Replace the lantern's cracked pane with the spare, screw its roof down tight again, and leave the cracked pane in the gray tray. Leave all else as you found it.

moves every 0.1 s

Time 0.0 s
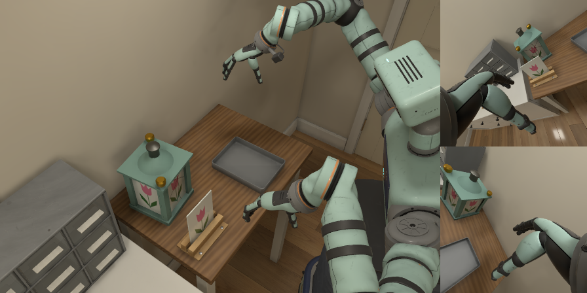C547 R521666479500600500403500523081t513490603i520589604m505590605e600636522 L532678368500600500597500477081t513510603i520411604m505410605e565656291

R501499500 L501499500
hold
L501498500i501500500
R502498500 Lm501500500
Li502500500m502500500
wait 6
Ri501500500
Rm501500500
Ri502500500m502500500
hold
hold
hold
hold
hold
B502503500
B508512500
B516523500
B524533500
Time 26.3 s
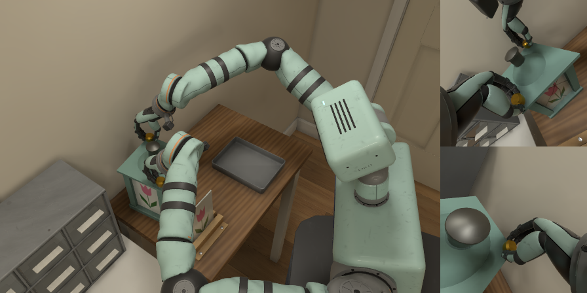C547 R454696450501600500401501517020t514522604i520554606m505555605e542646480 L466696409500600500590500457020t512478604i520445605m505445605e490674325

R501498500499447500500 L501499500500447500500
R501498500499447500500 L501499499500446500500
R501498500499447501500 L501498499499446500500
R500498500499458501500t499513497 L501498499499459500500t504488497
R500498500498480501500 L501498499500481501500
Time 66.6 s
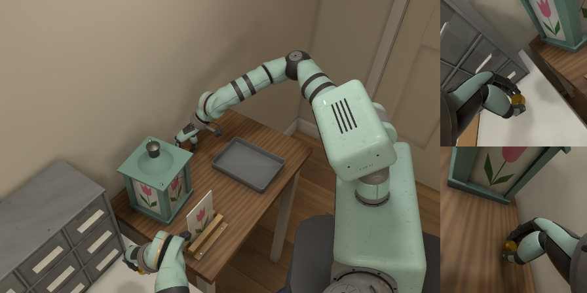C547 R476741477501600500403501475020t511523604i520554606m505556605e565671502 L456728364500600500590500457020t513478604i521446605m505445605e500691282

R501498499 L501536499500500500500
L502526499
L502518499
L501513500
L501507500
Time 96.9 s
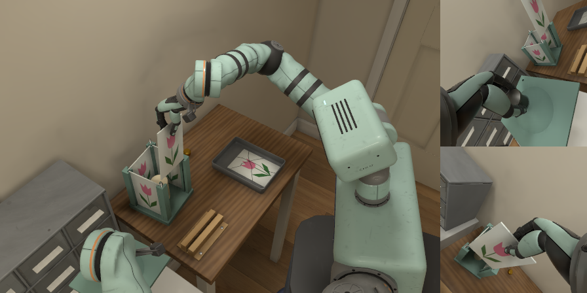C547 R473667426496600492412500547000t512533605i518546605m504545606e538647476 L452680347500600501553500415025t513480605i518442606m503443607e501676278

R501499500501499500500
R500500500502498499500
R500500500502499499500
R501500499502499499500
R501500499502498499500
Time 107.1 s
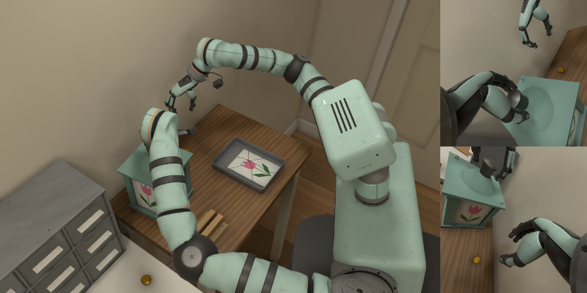C547 R476694477500600500403500476038t512514605i520565605m505565605e565675502 L460688430497600505554506416049t513491604i520430605m505430606e494673342

L501497499
R501497498
hold
R501501499 L501497498
R501510499 L501493498
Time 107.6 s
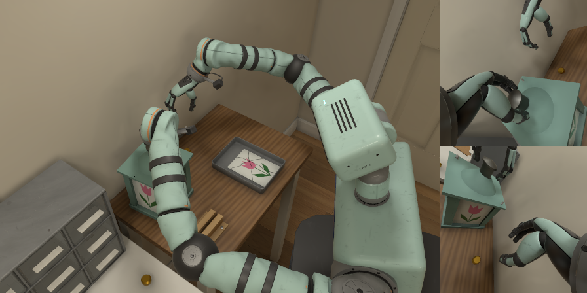C547 R476695477500600500403500476038t512514605i520565605m505565605e565675502 L460687430497600505554506416049t513491604i520430606m505430606e494672343

R501518499 L502488498
R501522499 L502484498
R501524499 L501481493500498500500
R501525498 L500482479500495500500
R501525498 L499487463500492500500
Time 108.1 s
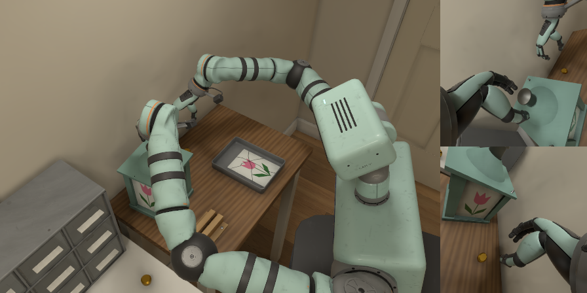C547 R476709477500600500403500475038t512514605i520565605m505565605e567680503 L460679424496600504558506419049t513491604i520430606m505430606e494668340

R500525498 L498495452499489499500
R500524498 L497502447499488498500
R501524499e500518498 L497505446499487498500
R501525499 L498505445498487498500
R501525499 L498505446498487498500
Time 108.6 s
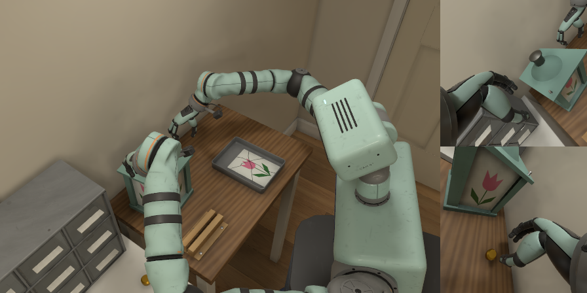C547 R476723477500600500403500476038t512514605i520565605m505565605e568688503 L458681395497600502576504435049t513491604i520430606m505430606e490669315

R501524499 L498507446498487498500
R501520499 L498511447499488498500e507507457
R501515499 L497517450499489498500e508511461
L498527455498489498500e510515464
R501500499 L499536463499491499500
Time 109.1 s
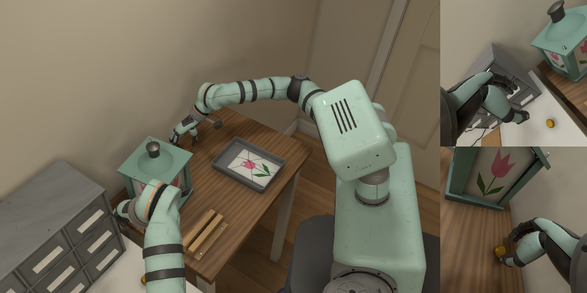C547 R476732477500600500403500476038t512514605i520565605m505565605e569693502 L457692369499600501588501453049t513491604i520430606m505430606e495673291

L499543474499494499500
L500549484499496499500
L500552493
L500551497
L501548499
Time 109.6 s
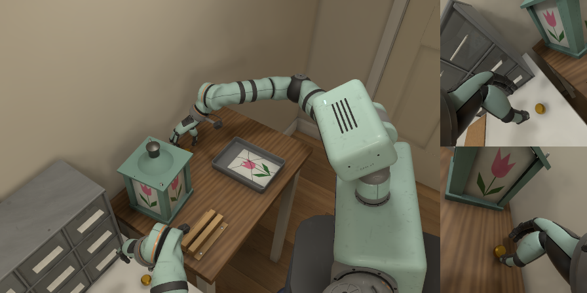C547 R476732477501600500403500476038t512514605i520565605m505565605e569693502 L456720363500600500590500457049t513491604i520430606m505430606e499688283

L502542500
L502530499
L502518499
L501507500
hold
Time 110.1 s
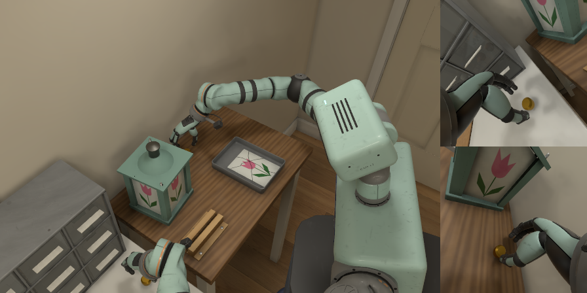C547 R476732477500600500403500476038t512514605i520565605m505565605e569693502 L456732363500600500590500457049t513491604i520430606m505431606e501696282

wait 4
R501499500 L501499500
L501499501
R501498500
hold
hold
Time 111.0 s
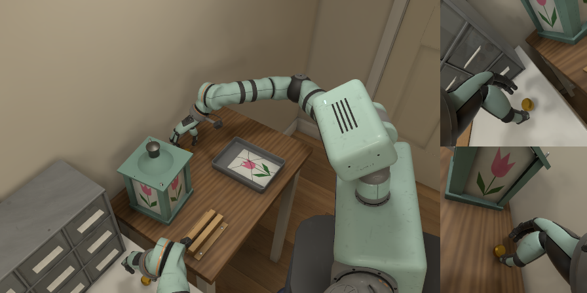C547 R476732477500600500403500476038t512514605i520565605m505565605e569693502 L456732364500600500590500457049t513491604i520430606m505431606e501696283

R501504499500499501500t500501500i500499500m500499500 L502504499t500495501i500504500m500505500
R502510499 L503509499
R502512499 L502512499t500495500i500504500m500505500
R501513500 L501513499t500498499i500501499m500502499
R501511499 L501512499t500494499i500504500m500504499
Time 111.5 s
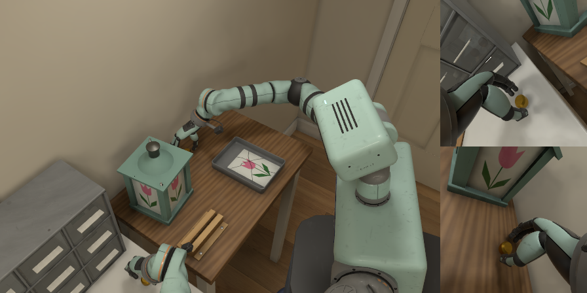C547 R476739477500600500403500475036t512515605i520564605m505564605e570696502 L457739363500600500590500457038t513486604i520434605m505436605e502700282

R501508499 L501509499t500499500i500501500m500501500
R501504499 Lt500495500i500503500m500503500
Lt500501500i500501500m500499500
L501499500
hold
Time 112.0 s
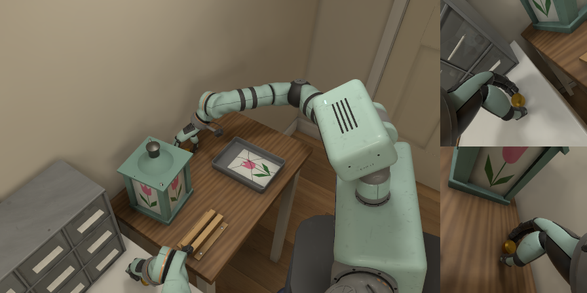C547 R476741477500600500403500475036t512515605i520564605m505564605e570698502 L457741364500600500590500457035t513484604i520437605m505437605e503701282

Rt500503500i500497500m500498501 Lt500498500i500503500m500503500
Rt500509500i500491500m500492501 L501498499t500492500i500508500m500509500
Rt500512500i500488500m500488500 Lt500495500i500505500m500504500
Rt500505499i500497499m500498499 Lt500495499
Rt501510498i499496499m500496498 Lt501490498i500504499m500503499
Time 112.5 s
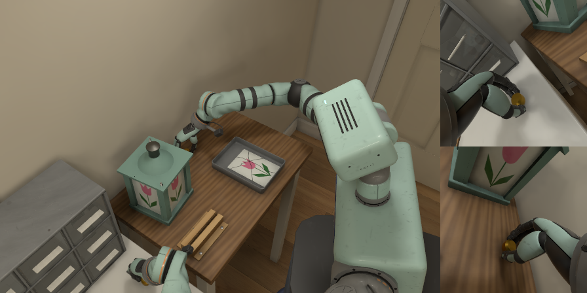C547 R476741477500600500403500475023t512522605i520556605m505557606e570698502 L457741363500600500590500457024t513479604i520442605m505442605e503701282

Rt501515495i499495498m500495497 Lt501487497i499506498m500506498
R501497499t501514496i499493498m500493498 L501497500
R501490499m500493498 L501490500t501489497i499507498m500506498
R501480500t501511497 L501481499
R501470500 L501471499
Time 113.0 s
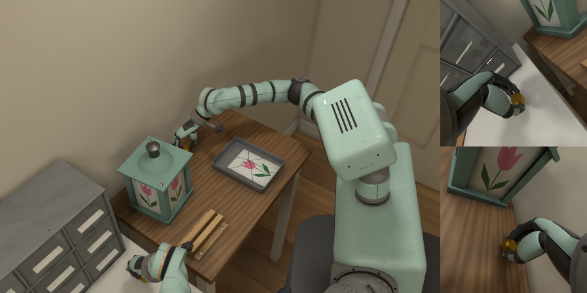C547 R476735477500600500403500475020t512524604i520556605m505557605e570696502 L457735363500600500590500457020t513476604i520444605m505443605e502699282

R501462499t501512497 L501462499
R501455499 L501455500
R501450500 L501450500
R501448499 L501447500
R500447498 L501447500
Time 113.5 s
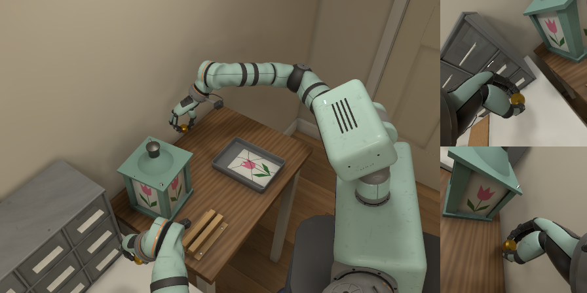C547 R476710477500600500403500475020t512524604i520556605m505557605e568684503 L457710364500600500590500457020t513476604i520444605m505443605e499685283

R496448494500497500500 L503448505500497500500
R491452488501494500500 L504451511500493500500
R482462478501489500500 L505462520500489500500
R475474470500485500500 L507474528500485500500
R472486466500484500500 L507486532500482500500
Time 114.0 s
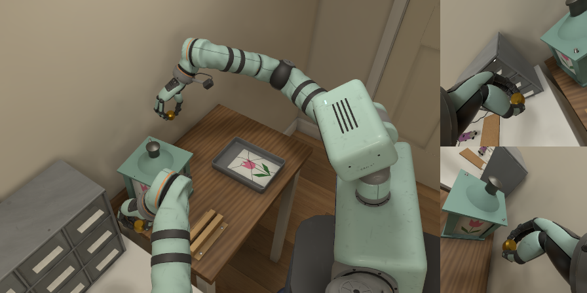C547 R467690466500600500410500456020t512524604i520556605m505557605e553676497 L459690374500600500597500476020t513476604i520444605m505443605e494668295

R472495465500483501500 L508494532500482500500
R473498466500484501500 L509498531500483501500
R477500469500485501500 L509498531501483501500e497488542
R485504479501490501500 L508498531501483501500
R492508489501495501500 L508499531500483500500
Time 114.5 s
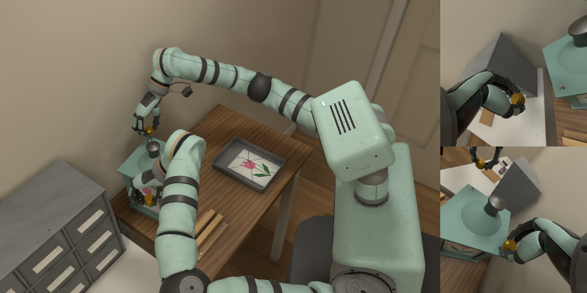C547 R454691451500600501424501435020t512524604i520556605m505557605e536676482 L463690392500600500600500510020t513476604i520444605m505443605e492657318

R498505495500498501500 L509498532500482500500
R501501499 L509499531501482501500
L508499529501484501500
L507500525500486500500
L505503517500490500500
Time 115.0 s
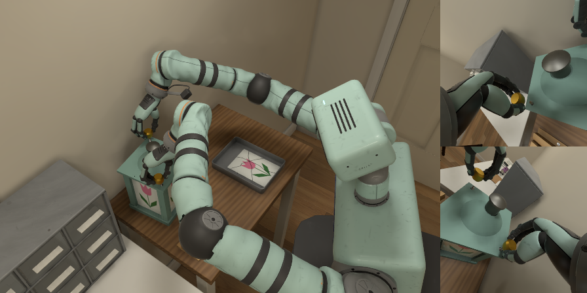C547 R454692451500600500425500434020t512524604i520556605m505557605e535677481 L466690408501600499592500540020t513476604i520444605m505443605e499649342

L503506509501495501500
L502505502
hold
hold
hold
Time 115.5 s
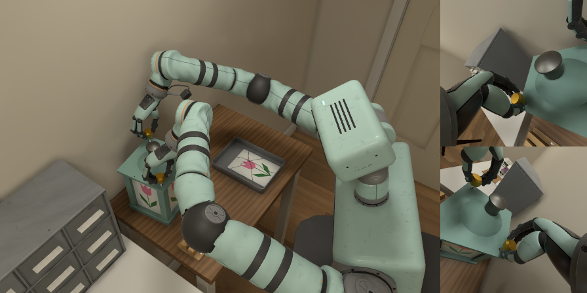C547 R454692451500600500425500434020t512524604i520556605m505557605e535677481 L467692410500600500591500542020t513476604i520444605m505443605e500649345

R502502499 L502502499
R503506498 L502505498
R502506498 L501506498
R502504498 L501504498
R502502499 L501502499
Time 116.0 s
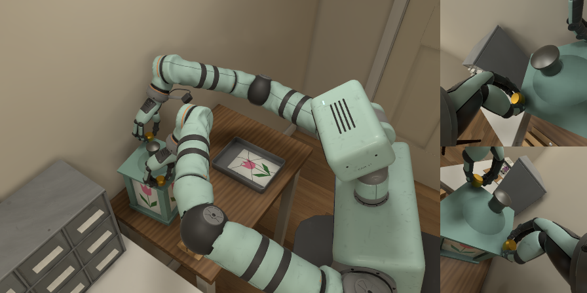C547 R454696450500600500425500434020t512524604i520556605m505557605e536679482 L467695410500600500591500542020t513476604i520444605m505443605e499651345

R501500499
R501499499
hold
R501499499500504500500 L502499498500503500500
R501499499500523500500t502513496 L502499499500522500500e487521482
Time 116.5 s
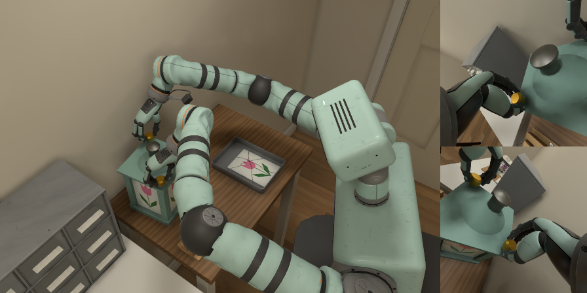C547 R454696451500600500420500440020t512524604i520556605m505557605e536679483 L467696410499600500593501536020t513476604i520444605m505443605e499651345

R501499499500543500500 L501500499500543499500
R501499499500551500500 L501500498500552499500
R501499499500553501500 L500499498501554500500
R501499499500554501500 L500499499501554500500
R501499499500553500500 L500499499500554500500
